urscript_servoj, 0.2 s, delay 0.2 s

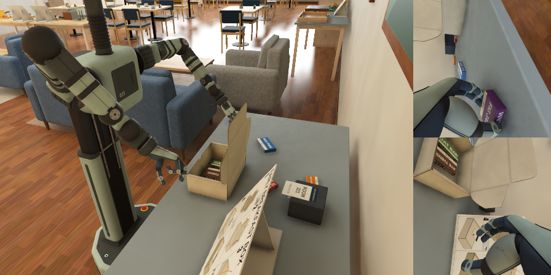R joints 151 33 -5 130 -2 21 -80, 472 -286 196, 28 -32 -91, 76 65 1, 43, tips 13 11 105, 20 67 105, 5 67 106, -8 34 55. L joints 98 85 32 96 -7 -4 -145, 437 462 16, 43 32 -84, -60 80 -1, 37, tips 12 -12 104, 19 -62 106, 5 -62 105, -9 -34 51. Torso joints 798. Base. Camera 854 -871 761, -35 78 -52, 92 38 -4
servoj([2.6312, 0.5833, -0.0901, 2.2647, -0.0390, 0.3666, -1.3941]) # right
rq_move(119) # right
set_thumb([0.013, 0.011, 0.105]) # right
set_index([0.020, 0.067, 0.105]) # right
set_middle([0.005, 0.067, 0.106]) # right
set_ring([-0.008, 0.034, 0.055]) # right
servoj([1.7127, 1.4842, 0.5543, 1.6751, -0.1307, -0.0697, -2.5367]) # left
rq_move(138) # left
set_thumb([0.012, -0.012, 0.104]) # left
set_index([0.019, -0.062, 0.106]) # left
set_middle([0.005, -0.062, 0.105]) # left
set_ring([-0.009, -0.034, 0.051]) # left
set_torso([0.798])
set_base([0.000, 0.000, 0.0000])

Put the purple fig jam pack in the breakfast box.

servoj([2.6325, 0.5849, -0.0918, 2.2653, -0.0399, 0.3663, -1.3960]) # right
set_thumb([0.013, 0.012, 0.105]) # right
set_middle([0.005, 0.068, 0.105]) # right
set_ring([-0.008, 0.034, 0.056]) # right
servoj([1.8017, 1.5441, 0.5950, 1.7499, 0.0202, -0.0426, -2.5560]) # left
rq_move(184) # left
set_thumb([0.013, -0.027, 0.102]) # left
set_index([0.020, -0.051, 0.104]) # left
set_middle([0.005, -0.056, 0.104]) # left
set_ring([-0.009, -0.035, 0.048]) # left
set_base([0.000, 0.000, 0.0001])
